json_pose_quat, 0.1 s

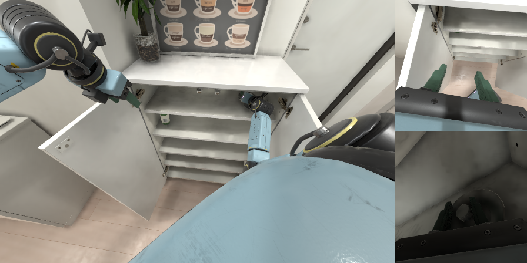R 442 -677 963, 79 -56 -26, -62 -69 -37, 36. L 487 -88 1139, 36 -35 -87, -79 -60 -9, 59. Camera 84 -49 1368, 54 -42 -73, -62 -79 0
{"right": {"position": [0.442, -0.677, 0.963], "rotation": [0.068, 0.693, -0.388, 0.604], "gripper": 0.036}, "left": {"position": [0.487, -0.088, 1.139], "rotation": [0.074, 0.860, -0.439, 0.248], "gripper": 0.059}}

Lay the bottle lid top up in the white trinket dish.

{"right": {"position": [0.439, -0.675, 0.967], "rotation": [0.058, 0.680, -0.393, 0.616]}}
